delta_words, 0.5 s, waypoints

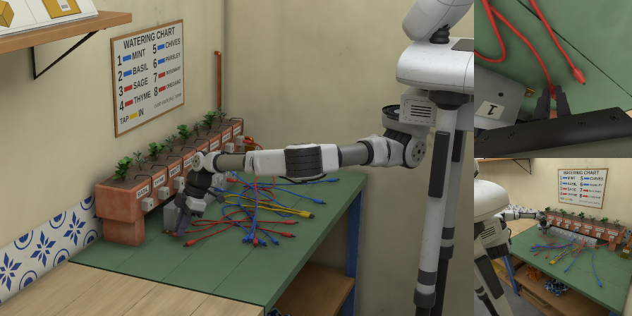R -164 899 1947, -35 93 -7, 42 8 -91, 12. Base. Camera 928, 0 33 95, 100 -1 0

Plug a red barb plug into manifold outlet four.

R right 20 up 115 away 33 tipnear 1 cw 14 tipright 1 close 12 B500500500
